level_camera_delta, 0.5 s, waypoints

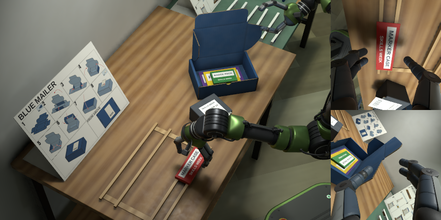R 380 1204 1490, -99 8 -12, -13 -84 52, 59, tips 0 -39 145, 12 37 146, -12 38 146. L 89 1364 946, 0 100 0, -87 0 50, 81, tips 0 50 145, 12 -48 147, -12 -48 147. Base. Camera 1444, 0 76 65, 100 0 0

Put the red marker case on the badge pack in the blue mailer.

R500500500500500500501t500500500i500500500m500500500 L501551500500500500501t500500500i500499500m500499500 B500500500
